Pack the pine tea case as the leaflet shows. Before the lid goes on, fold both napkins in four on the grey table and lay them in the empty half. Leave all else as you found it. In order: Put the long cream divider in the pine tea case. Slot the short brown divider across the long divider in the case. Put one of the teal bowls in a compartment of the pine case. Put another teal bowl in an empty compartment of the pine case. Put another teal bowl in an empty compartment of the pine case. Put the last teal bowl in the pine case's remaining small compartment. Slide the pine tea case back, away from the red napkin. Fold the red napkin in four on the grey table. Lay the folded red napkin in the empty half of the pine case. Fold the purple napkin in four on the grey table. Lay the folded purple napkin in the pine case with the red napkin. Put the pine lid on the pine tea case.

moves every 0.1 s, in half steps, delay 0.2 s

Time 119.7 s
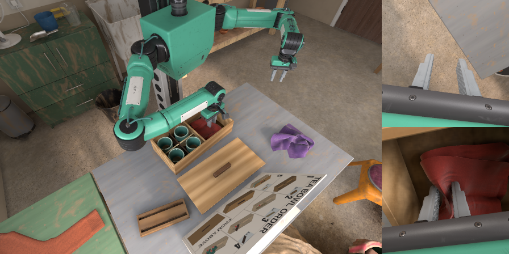C553 R521697402500600500424500435024e444637349 L608675458499600500401499516035e629636547

R502472504
R505448506500500500508
R504424504
R498414501500500500505e501454497
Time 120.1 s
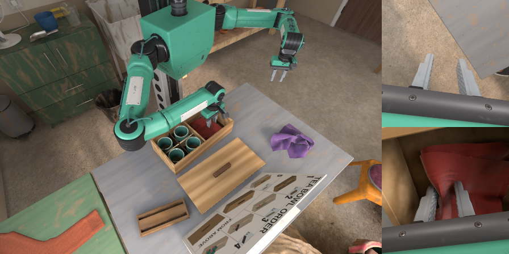C553 R521695402500600500424500435027e445636349 L608675458499600500401499515035e629636547

R489420496
R486440494
R491468496
R496488497
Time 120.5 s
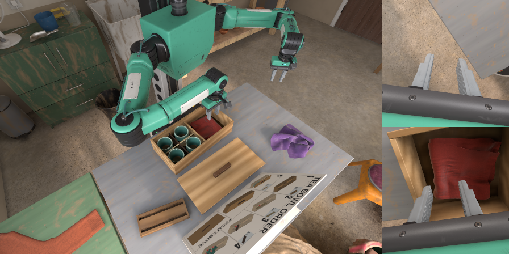C553 R521679402501600500424500436040e445628349 L608675458499600500401499515035e629636547

hold
hold
R513484496500504500500 L504504471499512498500
R531472487500508500500 L508512440499526498500
